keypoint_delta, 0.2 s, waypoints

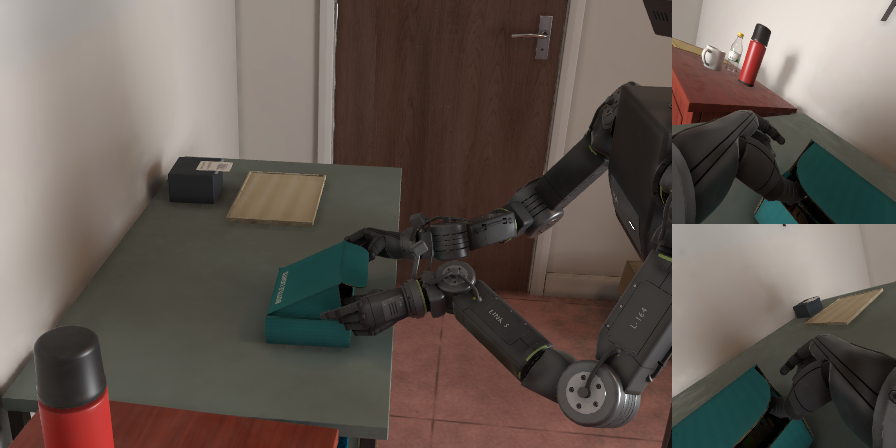R 32 705 1388, -84 38 -38, -44 -8 89, 20, tips 13 17 104, 12 62 106, 6 37 62, -8 34 56, -18 32 50. L 19 706 1198, -79 38 48, 54 8 83, 37, tips 13 -5 104, 12 -73 105, 5 -37 62, -9 -34 55, -18 -33 50. Base. Camera 787, 1 42 91, 100 -2 0

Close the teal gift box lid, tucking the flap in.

R521467558526521484520518469t500499500i500500500m500500499r500500500l500500500 L506493455524519508515508528t500500500i500499500m500500500r500500500l501500499 B500500500
